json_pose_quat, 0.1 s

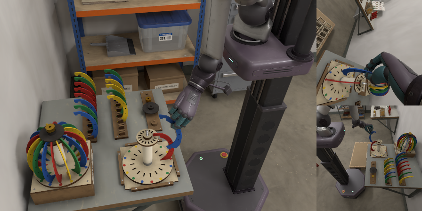R 389 238 258, 47 -13 -87, 36 93 6, 0, tips 15 37 124, 24 52 125, 7 52 125, -9 38 59, -21 40 55. Base. Camera 593 923 991, -15 -72 -67, -98 19 1
{"arm": {"position": [0.389, 0.238, 0.258], "rotation": [0.253, 0.182, 0.950, -0.020], "gripper": 0.000, "thumb": [0.015, 0.037, 0.124], "index": [0.024, 0.052, 0.125], "middle": [0.007, 0.052, 0.125], "ring": [-0.009, 0.038, 0.059], "little": [-0.021, 0.040, 0.055]}, "base": [0.000, 0.000, 0.000]}

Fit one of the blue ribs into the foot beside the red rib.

{"arm": {"position": [0.404, 0.232, 0.192], "rotation": [0.254, 0.183, 0.949, -0.017], "thumb": [0.016, 0.049, 0.120], "index": [0.022, 0.046, 0.122], "middle": [0.006, 0.047, 0.122], "ring": [-0.010, 0.038, 0.059], "little": [-0.020, 0.040, 0.055]}}
